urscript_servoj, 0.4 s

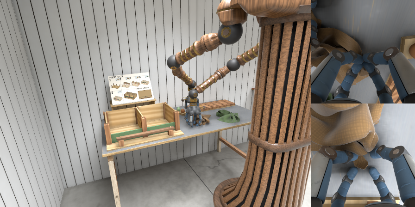R joints -13 62 -112 63 71 -59 -48, 520 227 19, 0 0 -100, -69 72 0, 44, tips 0 -29 177, 35 0 179, 0 34 179, -33 0 179. L joints 30 72 -121 78 76 -57 -69, 678 151 70, 0 0 -100, 59 80 0, 7, tips 0 13 173, 9 -3 172, 0 -13 172, -11 2 172. Torso joints 532. Base. Camera -762 952 683, 92 -27 -30, -30 -95 -7
servoj([-0.2193, 1.0765, -1.9500, 1.0920, 1.2405, -1.0375, -0.8346]) # right
rq_move(197) # right
set_thumb([0.000, -0.029, 0.177]) # right
set_index([0.035, 0.000, 0.179]) # right
set_middle([0.000, 0.034, 0.179]) # right
set_ring([-0.033, 0.000, 0.179]) # right
servoj([0.5179, 1.2526, -2.1178, 1.3652, 1.3241, -0.9908, -1.1964]) # left
rq_move(246) # left
set_thumb([0.000, 0.013, 0.173]) # left
set_index([0.009, -0.003, 0.172]) # left
set_middle([0.000, -0.013, 0.172]) # left
set_ring([-0.011, 0.002, 0.172]) # left
set_torso([0.532])
set_base([0.000, 0.000, 0.0000])

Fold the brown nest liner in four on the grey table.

servoj([-0.2177, 1.0722, -1.9488, 1.0873, 1.2428, -1.0334, -0.8422]) # right
rq_move(200) # right
set_thumb([0.000, -0.032, 0.179]) # right
set_index([0.031, 0.000, 0.179]) # right
set_middle([0.000, 0.031, 0.179]) # right
set_ring([-0.031, 0.000, 0.179]) # right
servoj([0.5187, 1.2535, -2.1178, 1.3668, 1.3240, -0.9911, -1.1958]) # left
rq_move(255) # left
set_thumb([0.000, -0.006, 0.160]) # left
set_index([-0.017, 0.000, 0.151]) # left
set_middle([0.000, 0.016, 0.150]) # left
set_ring([0.017, 0.000, 0.150]) # left
set_base([0.000, 0.000, -0.0002])
